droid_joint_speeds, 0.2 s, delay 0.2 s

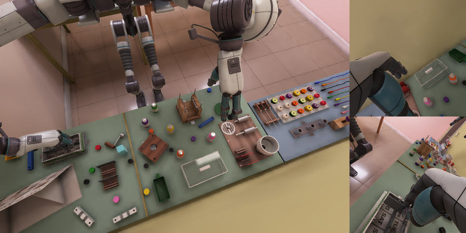R joints 110 74 -80 96 125 -75 -82, 648 -412 72, 1 5 -100, -10 99 5, 0, tips 22 50 152, 30 67 154, 6 67 154. L joints 110 55 -51 118 63 -97 52, 723 238 300, 0 0 -100, -100 0 0, 119, tips 22 14 152, 30 -130 154, 6 -130 154. Torso joints 292. Base. Camera 957 13 767, -41 12 -91, 27 96 0

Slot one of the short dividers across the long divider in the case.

[-0.02, 0.01, 0.01, -0.02, 0.04, 0.01, -0.06, 1.00, 0.000, 0.000, 0.000, 0.000, 0.000, 0.000, 0.000, 0.000, 0.000, 0.00, -0.01, -0.01, -0.01, -0.01, 0.00, 0.00, 0.00, 0.000, 0.000, 0.000, 0.000, 0.000, 0.000, 0.000, 0.000, 0.000, 0.000, 0.000, 0.000, 0.00]
